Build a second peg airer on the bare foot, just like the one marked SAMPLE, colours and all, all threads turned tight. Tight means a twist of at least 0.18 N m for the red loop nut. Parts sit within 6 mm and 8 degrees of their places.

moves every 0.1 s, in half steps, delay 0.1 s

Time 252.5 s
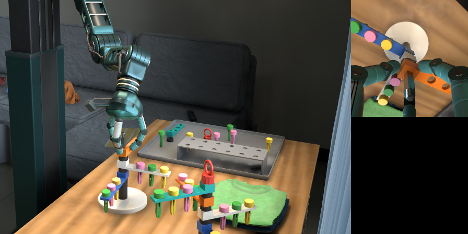C519 R472631575496600505526496597034t500475652i521512652m477513652e451580649

R500416500t500499500
R512424516500498500500
R531452539t500499501
R549488564501496502500
R558514577500494500500t500499500
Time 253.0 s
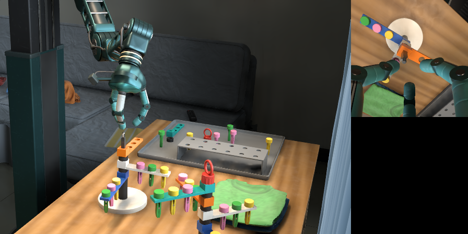C519 R475614579497600504525497597036t500474652i523513652m477513653e453579649

R559528585500494500500
R555530589500496500500
R550530590500496500500
R547530592500494500500
R541530594500494500500
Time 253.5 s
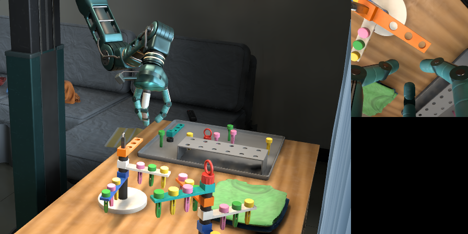C519 R489620601497600503520498598037t500473652i523513652m477513653e458590664

R538532596499494498500
R533532597
R529532598502494499500
R523532600502494499500
R517534601500494500500
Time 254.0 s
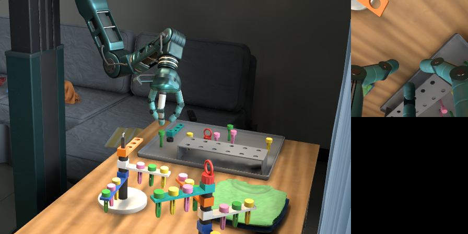C519 R499628627497600501515499599037t500473652i523513652m477513653e458600681

R511534601499494498500
R507534601500494497500
R500534602502494499500
R496536600502494499500
R488538600500494500500
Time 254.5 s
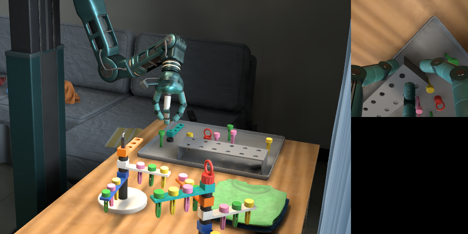C519 R502637654499600500509500600037t500473652i523513652m477513653e450607697

R483538599500494500500
R480532588502494499500
R482526570502496499500
R487518544502496499500
hold
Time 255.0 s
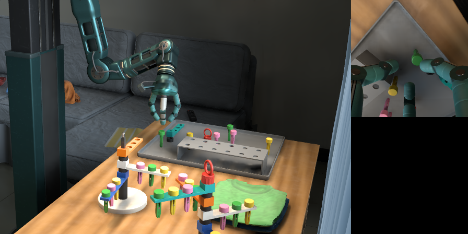C519 R498646678499600499505501600037t500473652i523513652m477513653e438612708

R500502503
hold
hold
R500514500
R499536498
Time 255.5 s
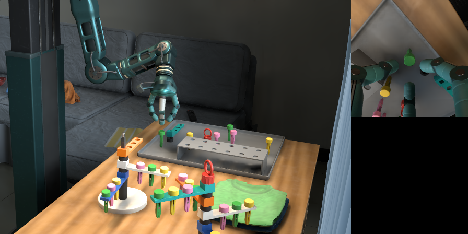C519 R497647680500600500503500600037t500473652i523513652m477513653e437612708

R497550500
R500552500
R500538500
R500516500
hold
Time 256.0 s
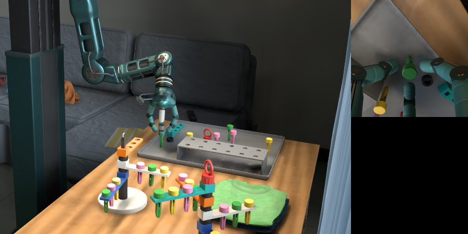C519 R497658680499600500503500600037t500473652i523513652m477513653e434613709

hold
R500500500t500502500i497498500m503498500
Rt500504500i496498500m505497500
Ri496498500
Rt500504501i496497500m505497500
Rt500504501i496497500m505497500
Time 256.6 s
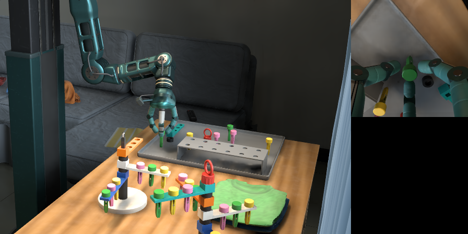C519 R497659680500600500503500600029t500476652i520512653m481511653e434613709

Rt500505500i496497500m505497500
Rt500506500i495497500m505497500
Rt500502499i499499499m502499499
Rt500504498i495497497m506497497
Rt500507496i491495495m510494494
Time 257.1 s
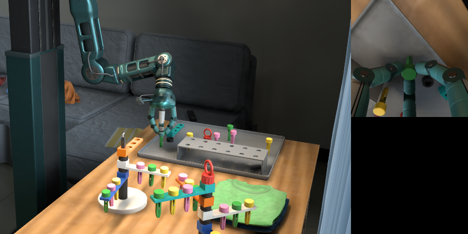C519 R497659680500600500503500600020t500481653i516509653m485509654e434613709

Rt500510496i488493494m512493493
Rt500509496
Ri489494495
hold
Rm511494494
R500494497500502500500
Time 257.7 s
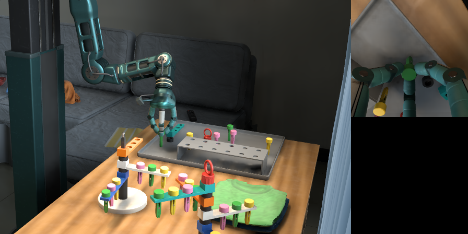C519 R497659680500600500503500600018t500482652i515509652m486508652e434613709

R503472488499504498500
R507448473499510498500
R513432446499518498500
R516430424498524497500
R515432412499528496500
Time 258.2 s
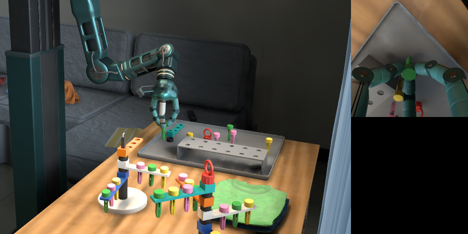C519 R499647672501600499513501599018t500482652i515509652m486508652e439612707

R510434409498528497500
R504438403498528497500
R497444401496530495500
R492450400495530496500
R488454398496530498500
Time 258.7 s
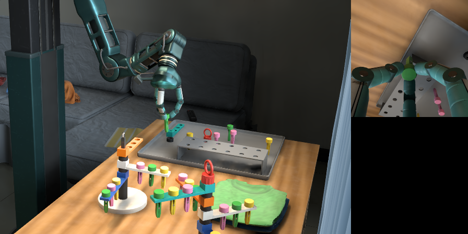C519 R500631646505600497539501592018t500482652i515509652m486508652e453606694

R481460395499530498500
R474464396500530500500
R467470396501528502500
R462474397502528503500
R457480396502528503500
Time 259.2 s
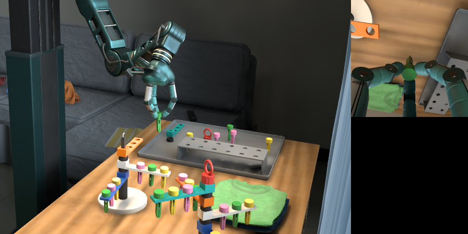C519 R494621618504600496562501578018t500482652i515509652m486508652e460596676

R452484399502528503500
R444488402504528502500
R442492406504528502500
R446494423502522503500
R459496443501516502500
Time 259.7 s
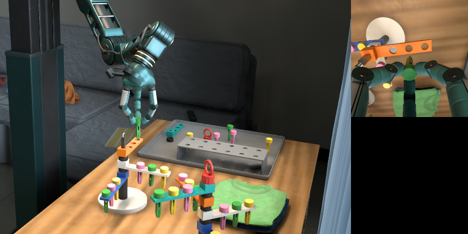C519 R479618592501600500580499560018t500482652i515509652m486508652e459583657

R479498471500510500500
hold
R501500502498500501500
hold
R500502500
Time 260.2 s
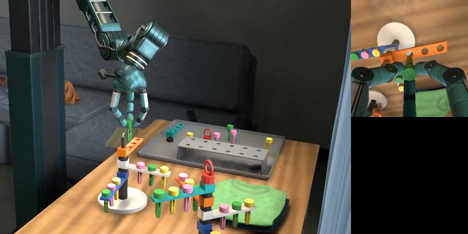C519 R475618587500600500584500555018t500482652i515509652m486508652e457578651

R502508499501500504500
R503516500500500507500
R504522502
R502530503
R501538502
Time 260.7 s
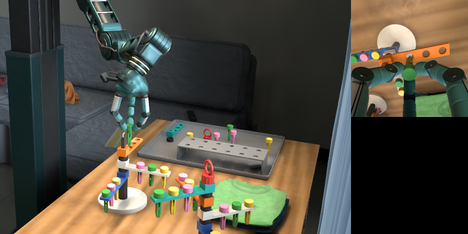C519 R476622587497600500583502555018t500482652i515509652m486508652e458577651

R500546500
R499550498
R500546500
R500528500500500500500
hold
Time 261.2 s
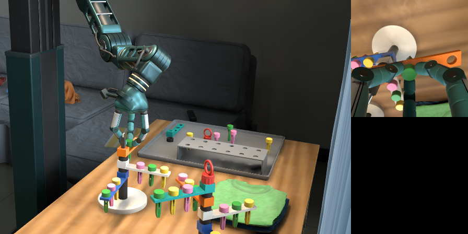C519 R476633587497600501583502555018t500482652i515509652m486508652e458579653

hold
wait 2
Rt500506497i492495496m507496496
R500502500t500502499i498499499m502499499
Rt500499500i501500500m499500500
R500500500t500499500i501501500
